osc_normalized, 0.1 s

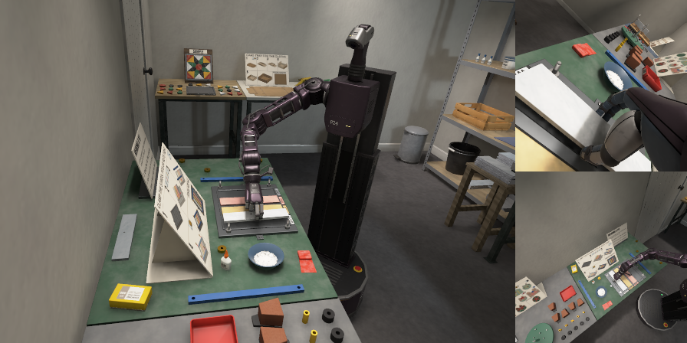R 584 -103 47, 0 0 -100, 71 71 0, 44, tips 14 10 105, 21 67 105, 6 67 105, -9 35 47, -18 35 43. Base. Camera 1479 435 765, -76 -46 -46, -55 83 7

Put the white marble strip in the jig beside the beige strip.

[0.003, -0.004, -0.012, -0.015, -0.038, -0.012, 0.28, 0.000, 0.000, 0.000, 0.000, 0.000, 0.000, 0.000, 0.000, 0.000, 0.000, 0.000, 0.000, 0.000, 0.000, 0.000, 0.000, 0.000, 0.000]
